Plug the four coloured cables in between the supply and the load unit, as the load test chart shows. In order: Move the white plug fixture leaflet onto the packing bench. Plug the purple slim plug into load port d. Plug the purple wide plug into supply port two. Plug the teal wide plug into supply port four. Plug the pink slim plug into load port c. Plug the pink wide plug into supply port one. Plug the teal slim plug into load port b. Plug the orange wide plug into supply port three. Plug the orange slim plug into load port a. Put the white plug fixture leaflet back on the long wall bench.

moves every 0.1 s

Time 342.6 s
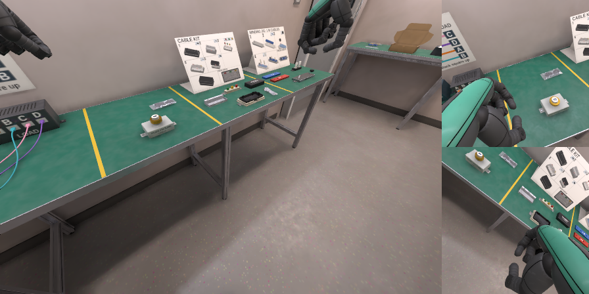C543 R556521353517596478442528577005t517532607i518561608m506543574r490540566l478539560e585509278 L414518335534590528563500422004t518467607i518439608m506456574r490460566l478461560e375531249 E500529

B493494485
B489491478
B486489471
B482486463
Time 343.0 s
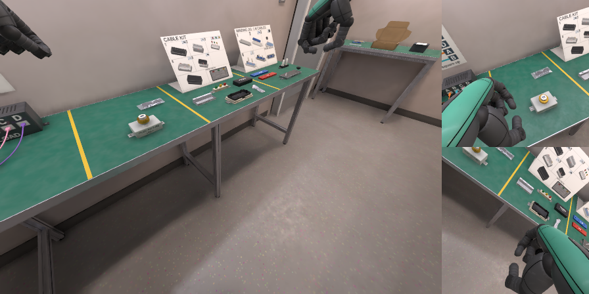C543 R556521353517596477442528577005t517532607i518561608m506543574r490540566l478539560e585509278 L414518335534590527563500422004t518467607i518439608m506456574r490460566l478461560e375531249 E500529

B480484457
B477482451
B473480444
B470478438
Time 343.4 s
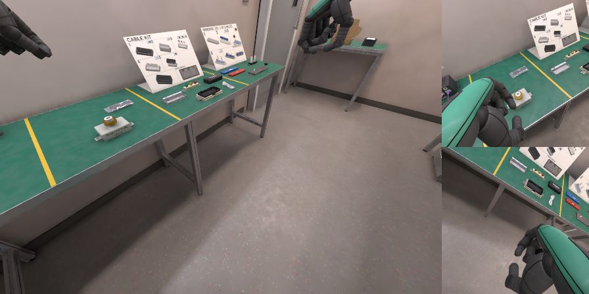C543 R556521353517596477442528577005t517532607i518561608m506543574r490540566l478539560e588509274 L414518335534590527562500422004t518467607i518439608m506456574r490460566l478461560e378531249 E500529

B468477434
B465475429
B463474425
B462473421
